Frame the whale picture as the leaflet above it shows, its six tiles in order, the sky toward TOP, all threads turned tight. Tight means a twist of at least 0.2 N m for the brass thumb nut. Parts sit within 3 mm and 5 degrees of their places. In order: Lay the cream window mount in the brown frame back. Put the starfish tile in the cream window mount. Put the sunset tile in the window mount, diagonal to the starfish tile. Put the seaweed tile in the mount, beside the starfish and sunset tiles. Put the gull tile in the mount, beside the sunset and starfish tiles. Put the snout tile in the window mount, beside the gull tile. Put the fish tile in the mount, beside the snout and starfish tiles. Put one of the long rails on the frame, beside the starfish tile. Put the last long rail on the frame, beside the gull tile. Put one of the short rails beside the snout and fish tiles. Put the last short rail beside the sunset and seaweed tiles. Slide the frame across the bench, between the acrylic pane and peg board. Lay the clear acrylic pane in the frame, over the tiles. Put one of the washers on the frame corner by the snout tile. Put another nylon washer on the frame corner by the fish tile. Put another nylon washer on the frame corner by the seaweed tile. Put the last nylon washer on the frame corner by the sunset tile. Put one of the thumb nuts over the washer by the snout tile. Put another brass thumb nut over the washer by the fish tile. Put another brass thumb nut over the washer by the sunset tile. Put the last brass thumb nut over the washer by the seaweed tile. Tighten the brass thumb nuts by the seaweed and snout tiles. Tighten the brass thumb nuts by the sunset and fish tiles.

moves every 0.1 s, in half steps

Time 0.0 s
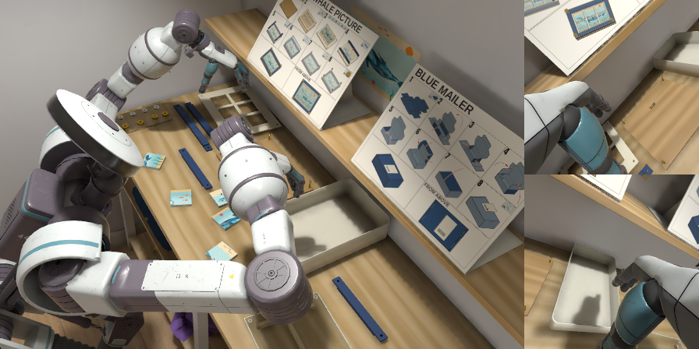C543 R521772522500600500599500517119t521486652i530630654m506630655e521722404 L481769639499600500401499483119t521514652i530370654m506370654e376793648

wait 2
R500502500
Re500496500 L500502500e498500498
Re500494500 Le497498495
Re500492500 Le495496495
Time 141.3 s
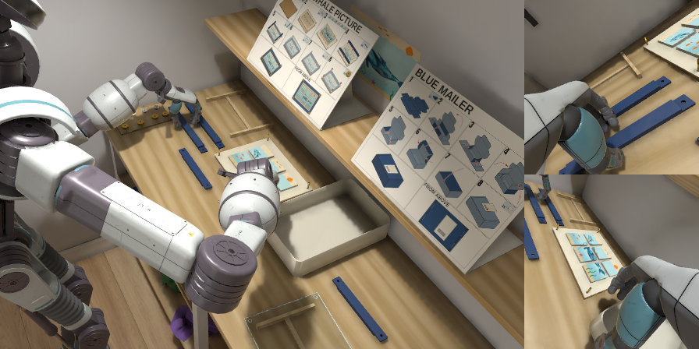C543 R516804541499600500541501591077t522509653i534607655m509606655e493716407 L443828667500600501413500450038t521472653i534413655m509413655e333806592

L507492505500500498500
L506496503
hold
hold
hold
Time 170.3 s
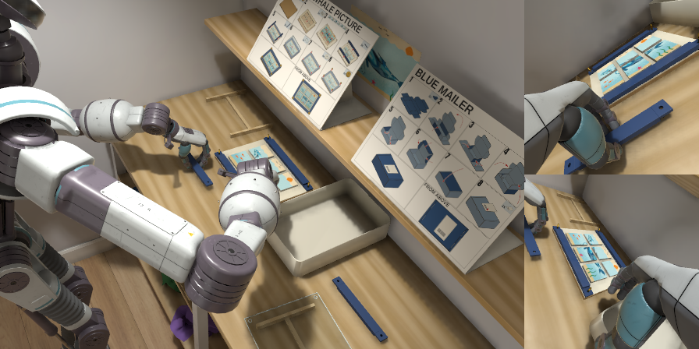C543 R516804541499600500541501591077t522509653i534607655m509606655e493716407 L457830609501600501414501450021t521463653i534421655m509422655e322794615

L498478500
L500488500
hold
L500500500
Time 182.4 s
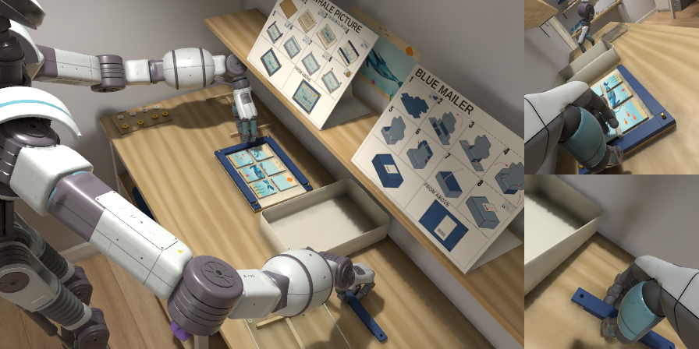C543 R583833479502600501586498551021t522537653i533577654m509578654e486721397 L499819639501600498453502588032t521468653i534416655m510416654e384760639

hold
R502496500
R500490500
R500478500
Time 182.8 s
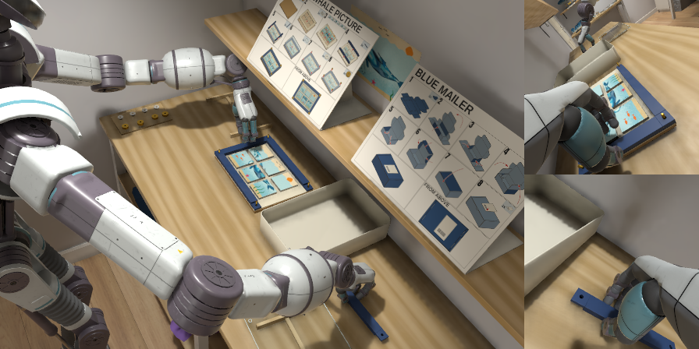C543 R583832479502600501586498551021t521536653i534577655m509577654e486721397 L500819639501600498453502588032t521468653i534416655m510416654e384760639

R500468500
R500468500
R500476500
R500488500
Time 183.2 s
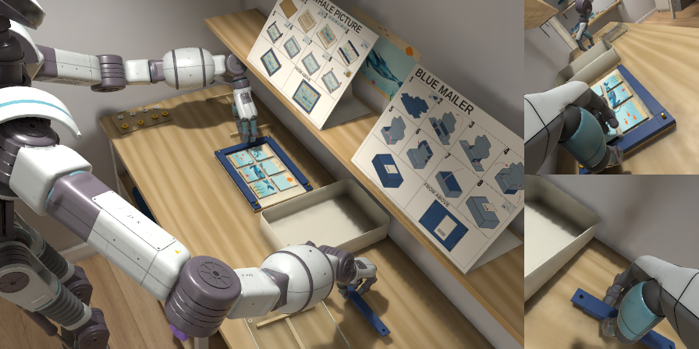C543 R583826479502600501586498551021t521536653i534577655m509577654e485718395 L499819639501600498453502588032t521468653i534416655m510416654e384760639

hold
hold
R500486500
R498468502498498500500
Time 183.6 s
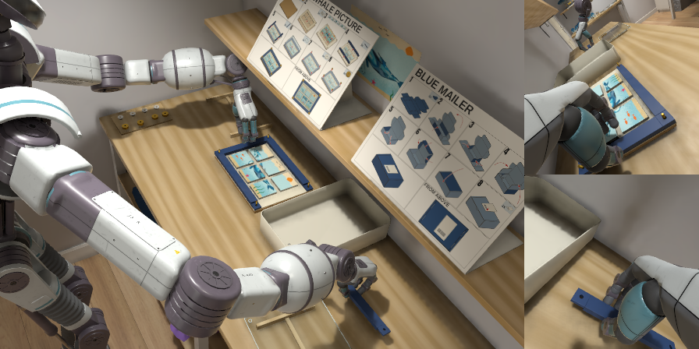C543 R583825479502600501586498551021t521536653i534577655m509577654e485718394 L500819639501600498453502588032t521468653i534416655m510416654e384760639

R492446511498492500500e498472487
R482434523500486500500e496466485
R467430539500476500500
R452438555500466500500
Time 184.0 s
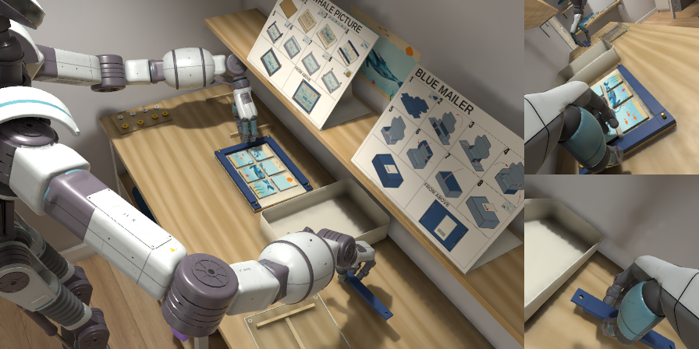C543 R579811483503600500580497559021t521536653i534577655m509577654e484711391 L500819639501600498453502588032t521468653i534416655m510416654e384760639

R433458570500456502500
R421476580502450502500
R410490586502446502500e508498512
R404498587502448502500e511502516
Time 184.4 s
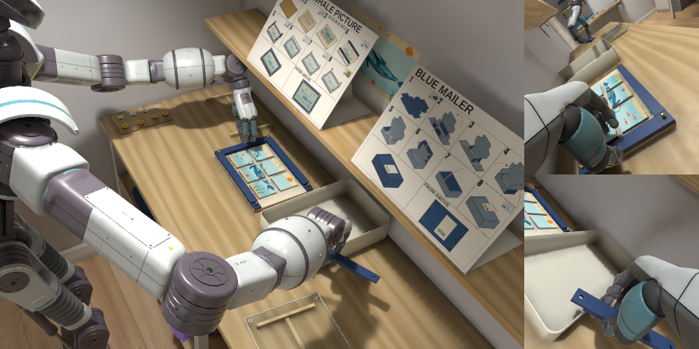C543 R563805499502600501555498583021t521536653i534577655m509577654e485710391 L499819639501600498453502588032t521468653i534416655m510416654e384760639

R400500586502450502500e515508521
R398504586500450502500e516512525
R400502584500450502500e517514531
R400498584502452502500e520516538
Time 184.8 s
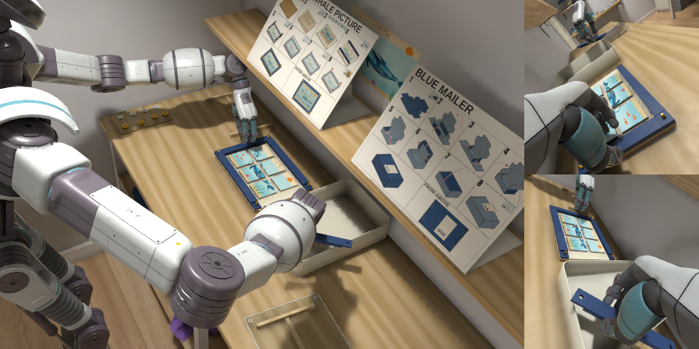C543 R542805517502600502522498598021t521536653i534577655m509577654e488712396 L500819639501600498453502588032t521468653i534416655m510416654e384760639

R398502586502450502500e523520545
R400504586500448502500e527524553
R405500589500448502500e529524564
R407502593502448502500e531524576
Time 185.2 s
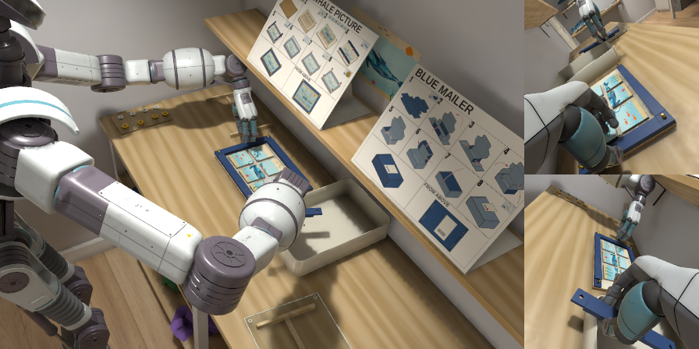C543 R522805535501600502485498599021t521536653i534577655m509577654e493716407 L500819639501600498453502588032t521468653i534416655m510416654e384760639

R414506597502452502500e531528589
R428512599500460502500t503523493i497488496e532530597
R454522600500470502500e529532602
R481536596500480502500e522536605
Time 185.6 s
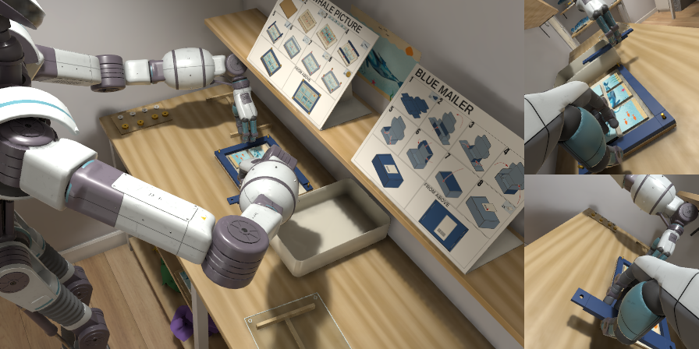C543 R506808556499600502456498590021t521536653i533577655m509577654e500722427 L499819639501600498453502588032t521468653i534416655m510416654e384760639

R519542587e513536598
R548546573500498500500e507536590
R568542554e501532575
R570530539e500524561
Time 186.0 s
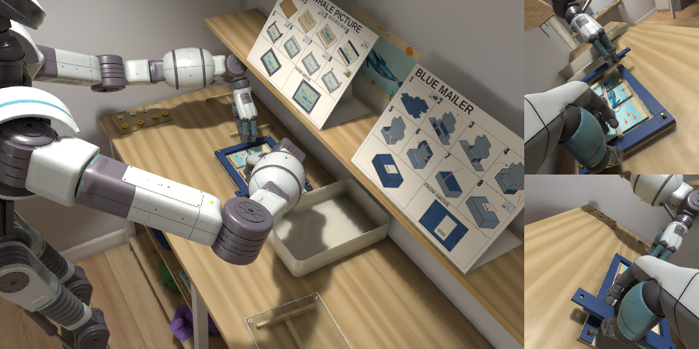C543 R512816571498600502452497588021t521536653i533577655m509577654e502730447 L499819639501600498453502588032t521468653i534416655m510416654e384760639

R561516523
R541510511500500498500
R522502504
hold
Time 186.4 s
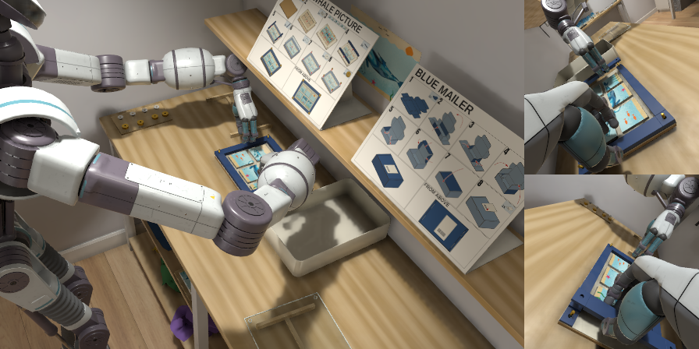C543 R524819576498600502452497588021t521536653i533577655m509577654e502732453 L500819639501600498453502588032t521468653i534416655m510416654e384760639

hold
R500500498500500498500
hold
R505504495
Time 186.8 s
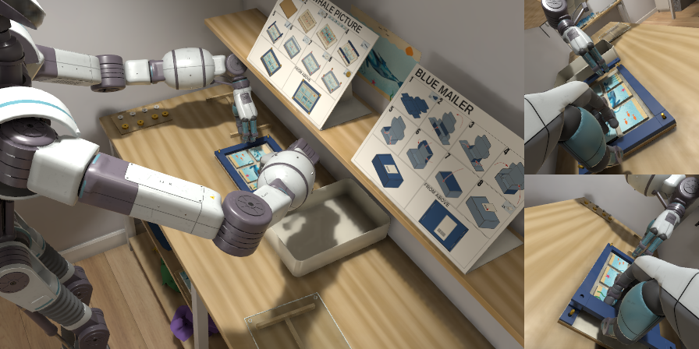C543 R524819575499600502452497588021t521536653i533577655m509577654e502732453 L499819639501600498453502588032t521468653i534416655m510416654e384760639

R508508487
R511510482500498500500
R511510482 L500500500
R508510487
